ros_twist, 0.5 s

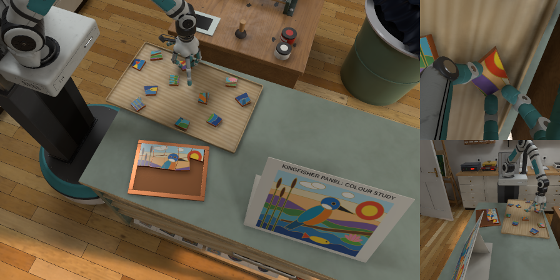R 490 297 31, 0 0 -100, 70 71 -1, 35, tips 0 -27 148, 112 -36 129, 13 21 148, -13 20 148, -112 -36 129. Base. Camera 842 -515 1113, -11 42 -90, 94 34 4

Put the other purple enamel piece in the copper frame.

twist: {linear: {x: 0.001, y: -0.001, z: 0.023}, angular: {x: 0.00, y: 0.00, z: 0.00}}
gripper: {position: 0.020}
thumb: {thumb_x: 0.000, thumb_y: -0.001, thumb_z: -0.002}
index: {index_x: 0.000, index_y: 0.000, index_z: 0.000}
middle: {middle_x: 0.006, middle_y: -0.005, middle_z: -0.002}
ring: {ring_x: 0.000, ring_y: 0.000, ring_z: 0.000}
little: {little_x: 0.000, little_y: 0.000, little_z: 0.000}
cmd_vel: {linear: {x: 0.000, y: 0.000}, angular: {z: 0.000}}
